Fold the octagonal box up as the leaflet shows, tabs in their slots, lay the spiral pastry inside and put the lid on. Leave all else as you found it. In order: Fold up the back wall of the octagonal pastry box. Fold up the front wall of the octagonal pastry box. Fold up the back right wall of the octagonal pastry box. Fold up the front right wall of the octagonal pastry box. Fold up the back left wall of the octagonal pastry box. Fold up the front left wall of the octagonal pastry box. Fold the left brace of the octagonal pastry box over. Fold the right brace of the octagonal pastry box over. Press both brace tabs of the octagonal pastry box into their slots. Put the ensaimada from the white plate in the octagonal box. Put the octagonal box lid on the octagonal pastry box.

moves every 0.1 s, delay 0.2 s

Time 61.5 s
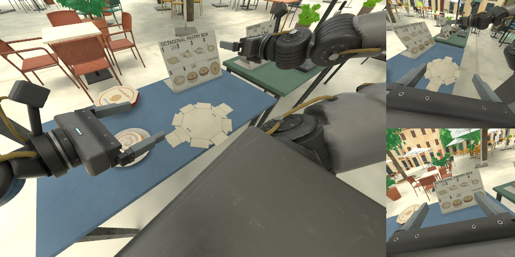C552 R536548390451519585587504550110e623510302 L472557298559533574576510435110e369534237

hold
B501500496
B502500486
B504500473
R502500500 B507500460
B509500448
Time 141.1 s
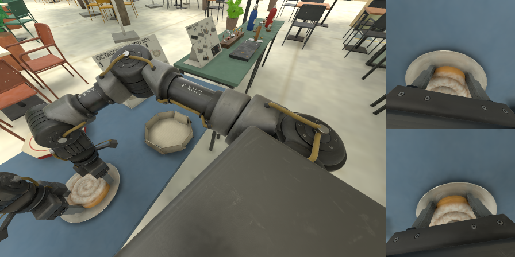C552 R409635292493599490583500444078e463547329 L393635269507599510417500556075e359538217

hold
R499500499493500504504 L500501501506500495503
R499498499487500508500e521509530 L501499502513500491500
R499495499484500511500 L501495501516500489500
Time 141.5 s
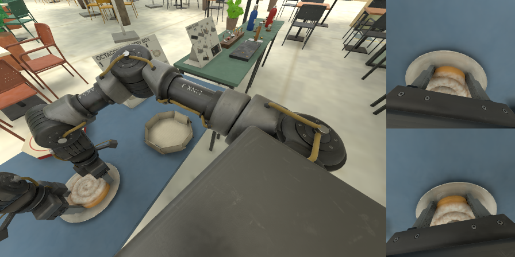C552 R409636292493599490583501444075e463547329 L393635269507599510417500556075e359539217

R499489498485500510500 L501489501515500490500
R500477499489500508500 L501477501511500493500
R500466500493500505500 L501466501507500496500
R500455500 L501455501e503473485
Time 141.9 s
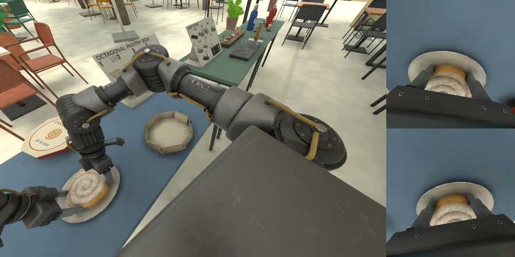C552 R409633291481594472583500444079e472550342 L394633269519594528417500556079e355544199

R501452500 L501452500501500499500e505469490
R501467499 L500467500e504478494
R500487499 L500486500
hold
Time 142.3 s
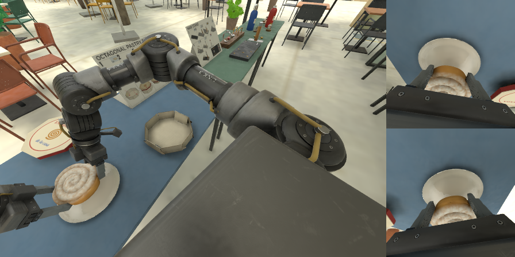C552 R409617292477591466583500444079e477543346 L394617270522591534417500556079e355536192

hold
hold
hold
B500500499
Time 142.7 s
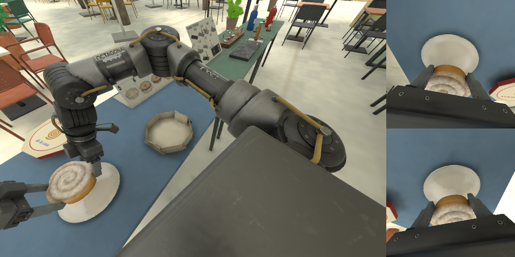C552 R409614291477591466583500444079e477540346 L394614270523591534417500556079e356533191

B500500490
B500500473
R501500501 B500500456
R502499502 L503500503 B500500447
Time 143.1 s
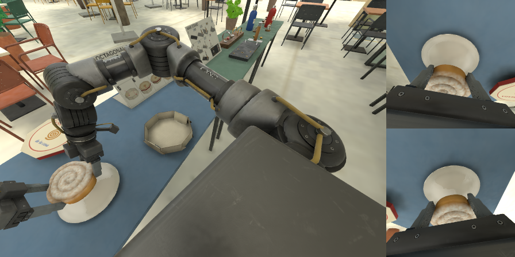C552 R409614292477591467583500444079e478540346 L394614270523591534417500556079e356534192

R502499502 B500500450
B500500462
L499500498 B500500480
L498500497
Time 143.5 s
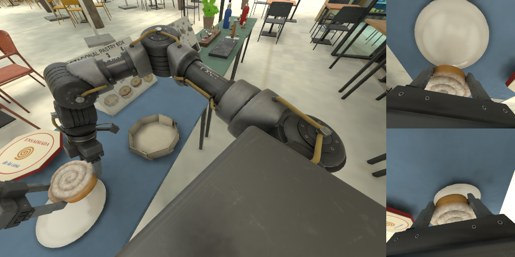C552 R409614292477591466583500444079e479540346 L394614270523592533417500556079e355534194

R498500497
L500499499
hold
R501500501
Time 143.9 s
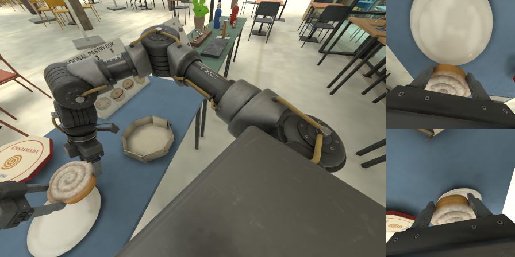C552 R409614292477591467583500444079e477540346 L394614270523591534417500556079e356534191

hold
hold
R511499516500498500500 L513500515500498500500
R523498532500496500500 L526500531500496500500
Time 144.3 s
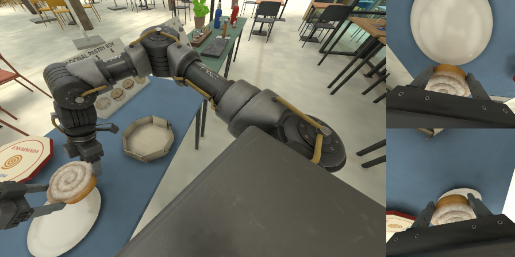C552 R409614292477591466583500444079e477540346 L394614269522591534417500556079e356534191

R531498543499496500500 L535500541500495500500
R532500544499495500500 L536499543500495500500e512493555
R530500541500495500500 L534499540501496500500e515494553
R529500539500495500500 L533499538501496500500e518494552
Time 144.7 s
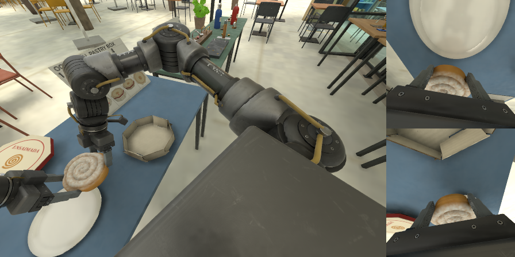C552 R416613302479591466585500447079e486540353 L402614279521592534415500552079e357533205

R529500539500495500500 L533500537501495500500e521496550
R530500542500496500500 L534499540500495500500
R530500541500496500500 L533499540500496500500
R529499541500495500500e530493511 L533499539501496500500
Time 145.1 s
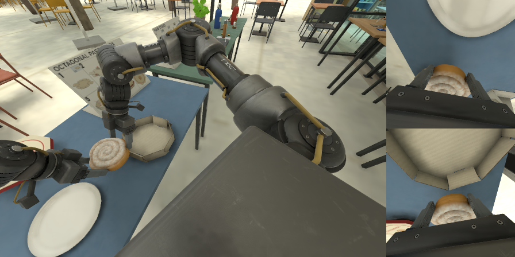C552 R428614319481591464589500454079e500539362 L416614296519591536411500546079e365530227

R528499540500495499500e526492508 L532500538501495500500
R529499540500495499500e526492507 L533500538501495500500
R529500540500496500500 L533500539500496500500
R528500538500496500500 L531499537500496500500
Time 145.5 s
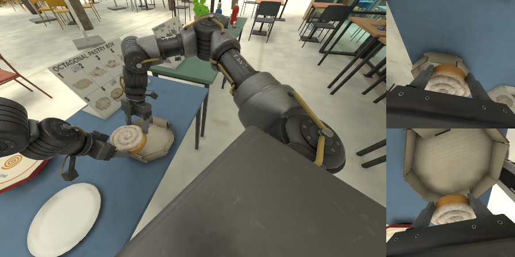C552 R439614335483591463591500459079e513538367 L429614311516592537409500541079e376530245

R518500525 L521499524
hold
hold
R498499498
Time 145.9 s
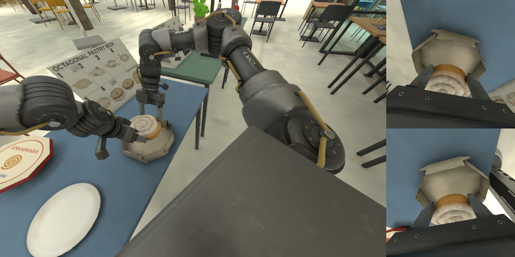C553 R449613350485591462593500464079e521536369 L440614325514592537407500536079e388531258

hold
L501500501
hold
hold
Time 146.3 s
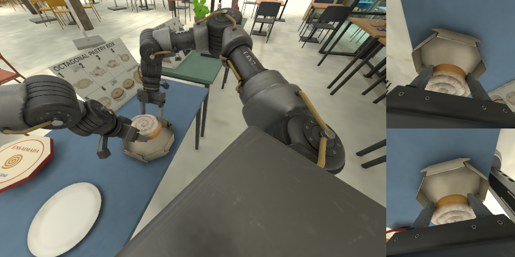C552 R450613350485591462593500464079e522536369 L440613325514592538407500536079e389531259

R499518498 L499518499e500509503
R499536498 L500536499
R500543499 L501543500
R499536500 L500536501
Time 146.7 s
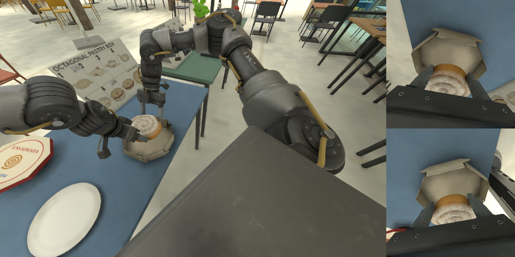C552 R450614350485591462593500464079e521537369 L440614325514592538407500536079e389532259

R500527500503500499500 L500526500498500501500
R501519499507500498500 L500519498495500502500
R501513500511500496500 L500513498490500504500
R501509501514500495509 L499510498487500505509
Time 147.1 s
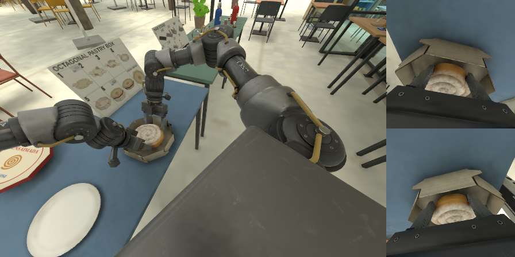C552 R450631350486592463593500464079e519546370 L440631325514592536407500536079e389542262

R501506504515500495500 L499506497485500506500
R502503506514500495518 L498503494486500506518
R503500507510500496500e487489494 L498500493490500504500e519492510
R503498506507500497505 L498499493493500503500
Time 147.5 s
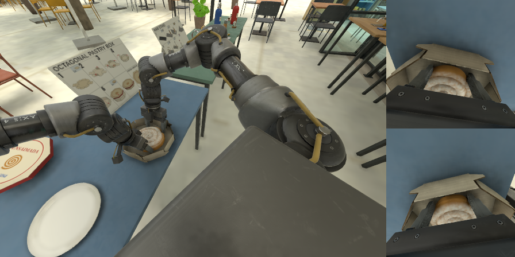C552 R450635350492598480593500464079e513545368 L440635324508598521407500536087e397543268

R502498504 L497498495
R501497502 L499497497
L500498499
L500499500
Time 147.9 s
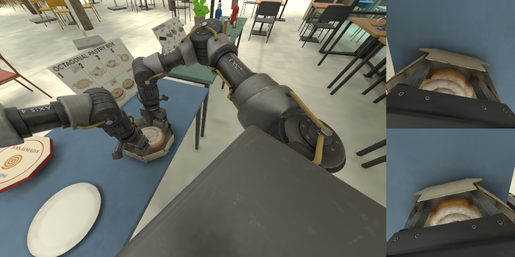C552 R451635353496599490593500464098e510541367 L439635322504599510407500536097e403540271

hold
hold
hold
R500500499
hold
hold
R500499499
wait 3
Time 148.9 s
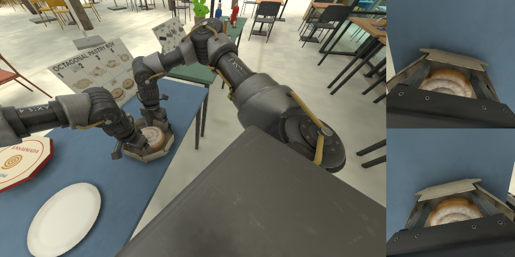C552 R451634353496599490593500464098e510541367 L439634322504599510407500536097e402540271

R500495500 L500495500
R500488500 L500488500
R500477499 L500477500
R500468499 L500468499
R500460500 L500460499
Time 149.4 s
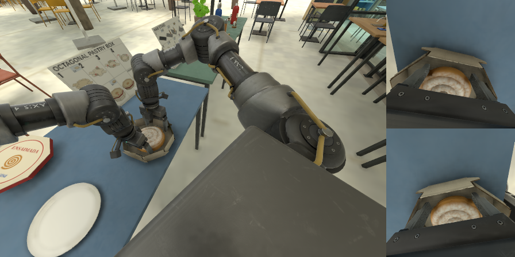C552 R451631353496599490593500464098e511540366 L439631322504599510407500536097e402538270

R501461500 L500461499
R500474500 L500474500
R500490500
hold
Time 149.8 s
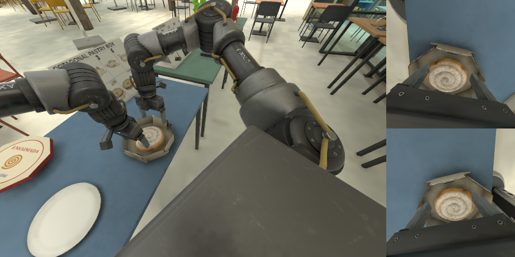C552 R451616353496599490593501464098e513531366 L439617322504599510407500536097e402529268

hold
L500500500
hold
L501499499e502496500
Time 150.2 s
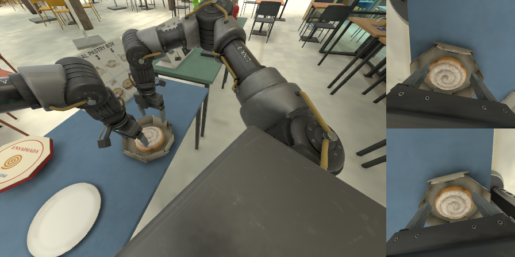C552 R451615353496599490593500464098e513530365 L439616322504599510407500536097e402527267

hold
hold
hold
hold
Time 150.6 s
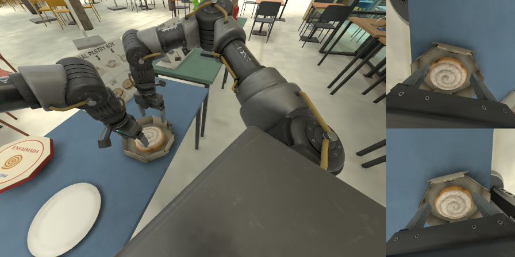C552 R451616353496599490593500464098e513530365 L439616322504599510407500536097e403527267

B504500505
B516500518
R498500500 L498500500 B531501536
B544502551
R493503502 L493503502 B550502556
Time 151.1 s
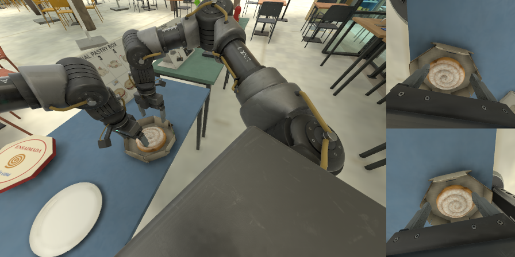C552 R451615353495599490593501464098e511530366 L439615322503599510407499536097e401527268

B549502554
B541502547
B527501532
B512500513
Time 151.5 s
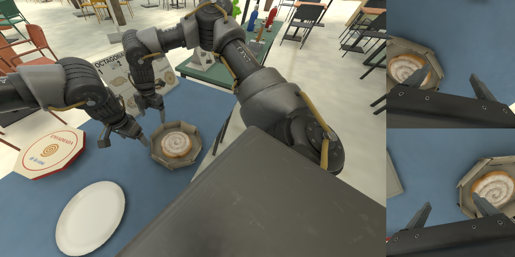C553 R451616352496599490593500464098e514530364 L439616321504599510407500536097e403526266

R505498499 L504498499
R505498499
hold
R498501500
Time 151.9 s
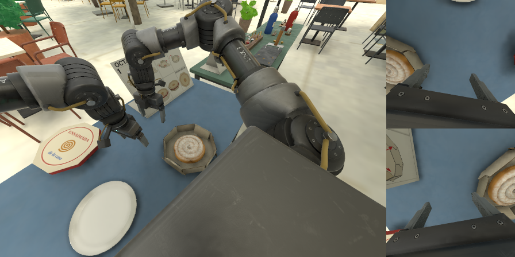C552 R451616353496599490593500464098e513530365 L439616322504599510407500536097e403526267

hold
hold
hold
R493499498500498504460 L490494487500508503500
